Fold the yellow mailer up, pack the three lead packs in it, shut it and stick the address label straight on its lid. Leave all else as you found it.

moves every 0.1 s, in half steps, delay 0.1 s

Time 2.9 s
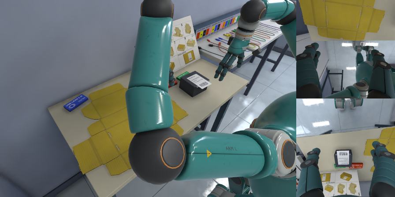C543 R588597407501600500420501440126t500425646i512574647m488574647e648552447 L505582354500600501580499560126t500575645i512426647m488426647e503559288

hold
B499502500
B495507500
B490513499
B485519499
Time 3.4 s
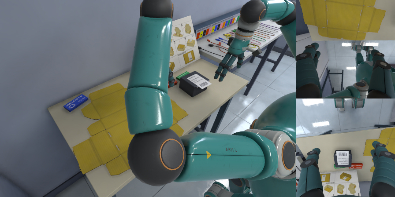C543 R587597405501600500420500440126t500425646i512574647m488574647e648552446 L505582352500600501580500560126t500575645i512426647m488426647e503559287

B481524499
B477529499
B475532499
B474534499
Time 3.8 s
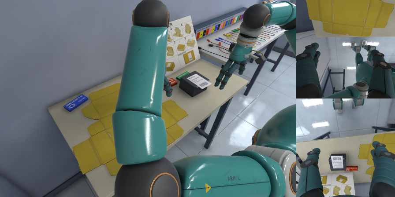C543 R584597391501600500420500440126t500425646i512574647m488574647e645552433 L501582339500600501580500560126t500575645i512426647m488426647e500559275

B474534499
B475533499
B476531499
B479528499
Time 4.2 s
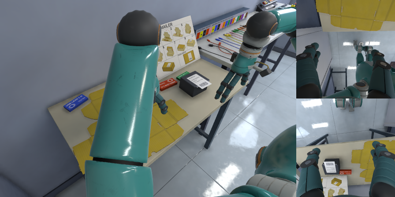C543 R579597375501600500420501440126t500425646i512574647m488574647e640552415 L497582323500600501580499560126t500575645i512426647m488426647e494559257

B482523499
B486518499
B491512499
B496506500
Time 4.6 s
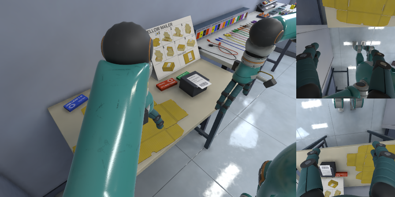C543 R576597361501600500420501440126t500425646i512574647m488574647e637552402 L493582309500600501580499560126t500575645i512426647m488426647e491559245

hold
hold
hold
hold
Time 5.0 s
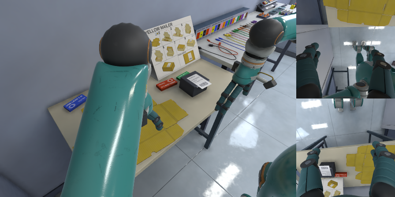C543 R575597361501600500420501440126t500425646i512574647m488574647e636552401 L493582309500600501580499560126t500575645i512426647m488426647e490559243

hold
hold
R497502503501504503500
R491504507502508505500
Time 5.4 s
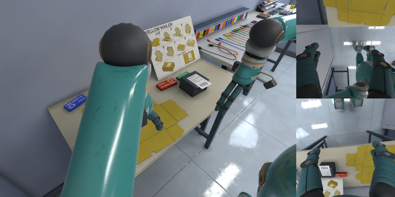C543 R575597361501600500420501440126t500425646i512574647m488574647e636552401 L493582308500600501580499560126t500575645i512426647m488426647e490559243

R485506509501510507500
R481508514502514510500
R475510518504520512500
R472512521505524515500e501512507
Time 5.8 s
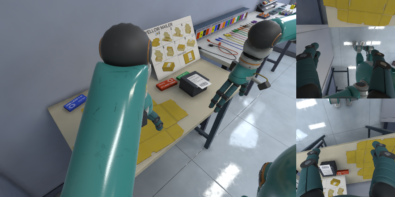C543 R572598363494600502414496449126t500425646i512574647m488574647e637552401 L493582308500600501580499560126t500575645i512426647m488426647e490559243

R466512525505528519500e502516510
R462510530503530523500e506516511
R458510533504532528500e509514510
R455508535503534529500e508518512
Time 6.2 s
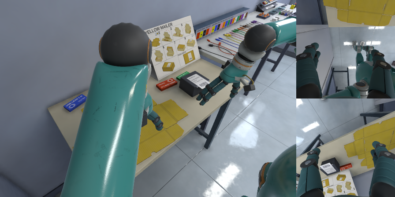C543 R563601369480598508407483468126t500425646i512574647m488574647e637555403 L493582308500600501580499560126t500575645i512426647m488426647e490559243

R452506538500538532500
R448504541498538536500
R448502541498538540500
R448498541496538542500
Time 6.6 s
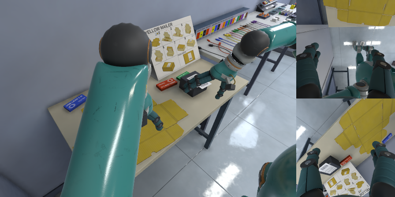C543 R552602378460590517409460495126t500425646i512574647m488574647e639559405 L493582308500600501580499560126t500575645i512426647m488426647e490559243

R447492543492536544500
R450488542491534548500
R452484537487530551500
R454480533483526551500e516528513
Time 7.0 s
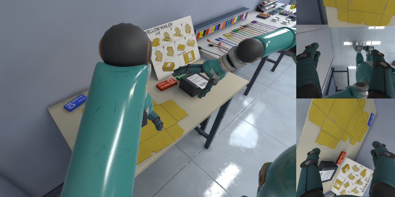C543 R540600387437573526430432521126t500425646i512574647m488574647e641564408 L493582308500600501580499560126t500575645i512426647m488426647e490559243

R458478528480522552500e517526511
R463474521479518552500e517526511
R469472513477512551500e518522510
R476472505475506550500e520526510
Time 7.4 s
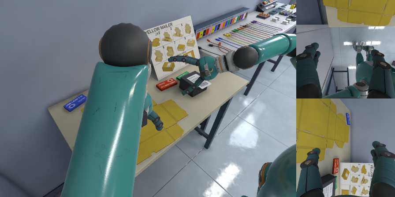C543 R530594393417548528465416542126t500425646i512574647m488574647e645570410 L493582308500600501580499560126t500575645i512426647m488426647e490559243

R478468491477496549500e518526510
R469446470491480548500e508516506
R466430451503466545500e501508503
R474432437509460541500e497512503
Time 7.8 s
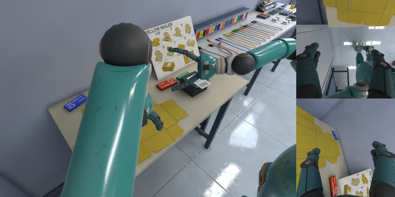C543 R524583389403518516492414551126t500425646i512574647m488574647e648574412 L493582309500600501580499560126t500575645i512426647m488426647e490559243

R486448429512458533500e497512503
R495462422515454526500e495510502
R504482422519454517500e497510503
R513502423524454510500e497510503
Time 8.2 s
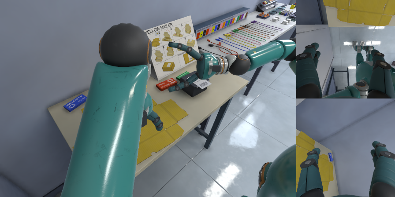C543 R521572372402495483497409540126t500425646i512574647m488574647e647576412 L493582308500600501580499560126t500575645i512426647m488426647e490559243

R517522427527456503500e493510501
R516536435534458497500
R511546446545460495500e479502498
R506554459552466494500e474496496
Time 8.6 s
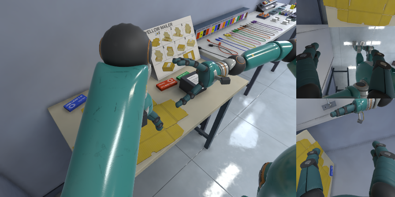C543 R525578356412502452489402516126t500425646i512574647m488574647e645577412 L493582308500600501580499560126t500575645i512426647m488426647e490559243

R503568477558470490500e476496496
R502574496558476485500e476492494
R502578516559482483500e474494494
R501578533560486481500e478496495
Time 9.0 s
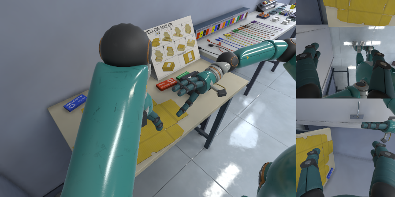C543 R526593352425533442481406470126t500425646i512574647m488574647e640576411 L492582308500600501580499560126t500575645i512426647m488426647e490559243

R500574548556492480500e475490492
R499566560554498479500e479492493
R499558569552502478500e475492492
R499546575550506479500e477494493
